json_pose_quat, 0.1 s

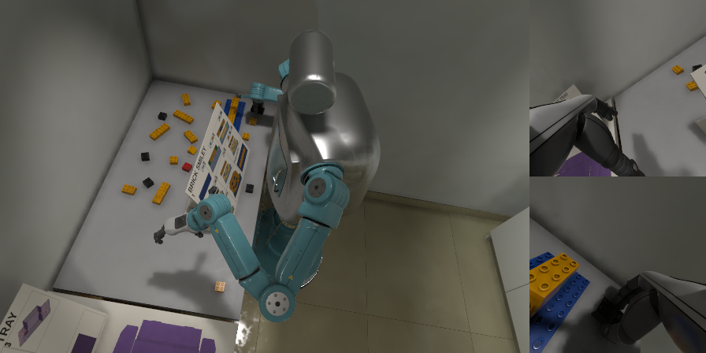R 121 -515 23, 0 0 -100, -40 -91 0, 40, tips 15 19 124, 21 74 125, 4 73 125. L 464 233 243, 0 0 -100, -100 0 0, 96, tips 15 12 123, 21 -106 124, 4 -106 125. Base. Camera 368 666 1232, -16 -53 -83, -99 12 11
{"right": {"position": [0.121, -0.515, 0.023], "rotation": [0.000, 0.978, -0.207, 0.000], "gripper": 0.040, "thumb": [0.015, 0.019, 0.124], "index": [0.021, 0.074, 0.125], "middle": [0.004, 0.073, 0.125]}, "left": {"position": [0.464, 0.233, 0.243], "rotation": [0.002, 0.707, -0.707, -0.001], "gripper": 0.096, "thumb": [0.015, 0.012, 0.123], "index": [0.021, -0.106, 0.124], "middle": [0.004, -0.106, 0.125]}, "base": [0.000, 0.000, 0.000]}

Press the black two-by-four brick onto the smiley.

{"right": {"position": [0.121, -0.515, 0.019], "rotation": [0.000, 0.978, -0.206, 0.001], "gripper": 0.033, "thumb": [0.015, 0.022, 0.124], "index": [0.021, 0.070, 0.125], "middle": [0.004, 0.068, 0.125]}}
